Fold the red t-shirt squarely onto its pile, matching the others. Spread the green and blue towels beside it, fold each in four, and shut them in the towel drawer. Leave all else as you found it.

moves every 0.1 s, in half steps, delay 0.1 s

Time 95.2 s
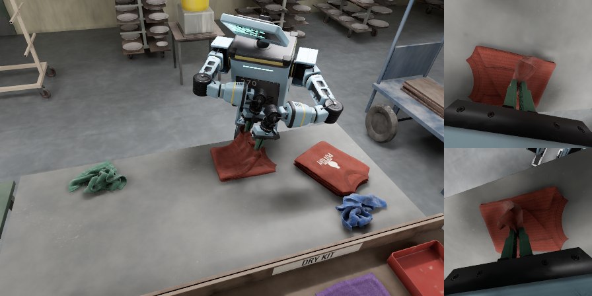C541 R540759582475597493593526526007e479699603 L551760545475597493407474473007e641711565

R485500492 L483498491 B493507501
R478500488 L479500489 B492508501
R475500488 L475500488 B491509501
R474498486 L472500488 B490510501
R474500486 L474500486 B489511501
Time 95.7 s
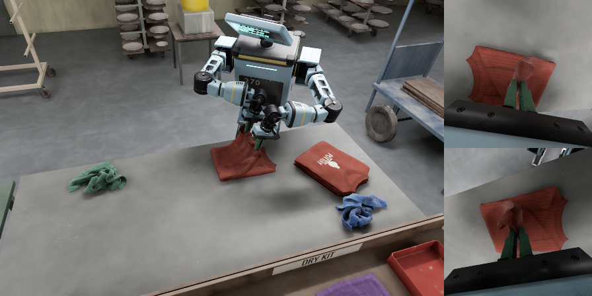C541 R540758582475597493593526527007e480699608 L551760545475597493407474473007e640711567

R474500486 L474498486 B489511501
R472500488 L474498486 B490511500
R471500486 L472500488 B490510500
R475500488 L475500488 B491509501
R479500489499502501500 L478500488 B492509501
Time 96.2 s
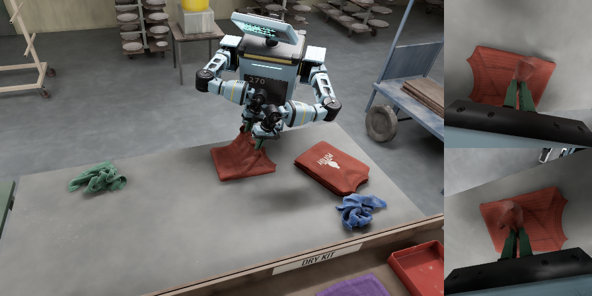C541 R540758582475597493593526527007e482699613 L552760546475597493407474473007e640711570

R480500491 L480500491 B493508501
R485500492 L485500492 B495506500
R489500494 L489500494 B496504500
hold
R497500500 L497500500500502500500
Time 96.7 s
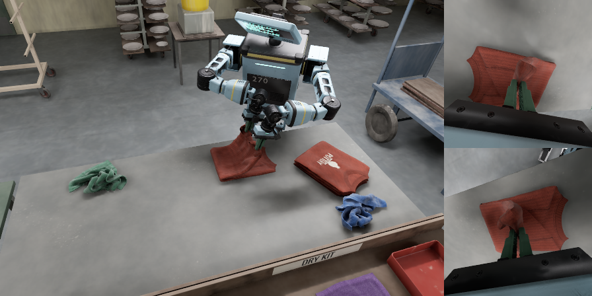C541 R540758582475597492593526526007e483699616 L552760545475597492407474473007e640711572

hold
hold
hold
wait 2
R501504501500500503500 L501504501500500503500
R504510504498500504500 L506510503498500504500
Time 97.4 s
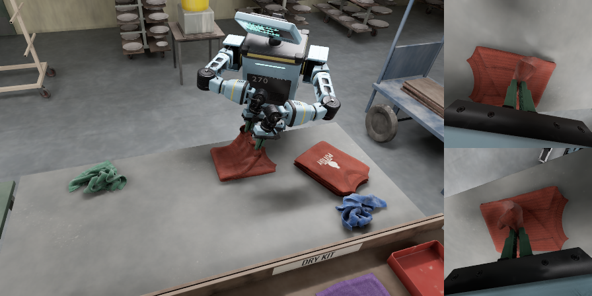C541 R540759582474596492593527526007e483699616 L552760546475596493407474474007e640711572

R510518507497500508500 L510518507497500508500
R514524509497500511500 L512524510497500511500
R518530510497500514500 L517530512495500515500
R517536512497498517500 L518536510495500518500
R518538513495498518500 L518540510495500518500
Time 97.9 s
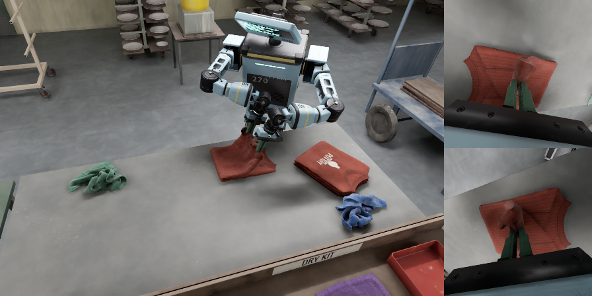C541 R543765584465593490590536525007e491702613 L555766548465593490410464475007e650718574

R518538510494500517500 L517538512495498518500
R517538509495500515500 L517536512497498517500
R515540510495500515500e550504489 L517540509497500517500
R517540509495500515500e554492488 L517542506495502515500
R517538506495500515500e553504492 L515540508495500515500
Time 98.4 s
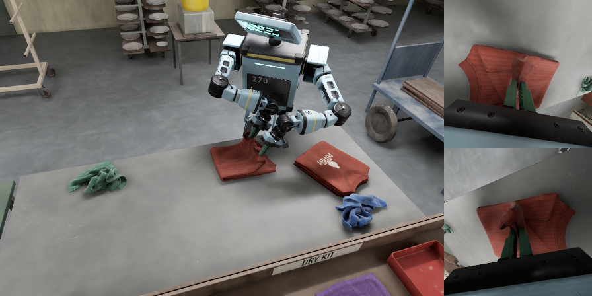C541 R548776587451586485583551524007e505705609 L560777550451586486417449476007e662726579

R514540506497500514500e547522497 L514540506497500514500
R514540506497500514500e544526500 L513540505497500514500
R511538506497500511500 L513538505495500513500
R510532505495500510500 L511532503497500511500
R507522502497498508500 L506520503497500508500
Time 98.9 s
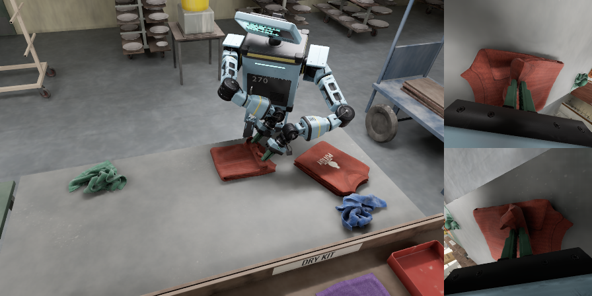C541 R551786589441579483576562522007e516711609 L563787552441579483424438478007e669733585

R506514503 L504514502498500504500
R501506501499500501500
L500502500
hold
hold
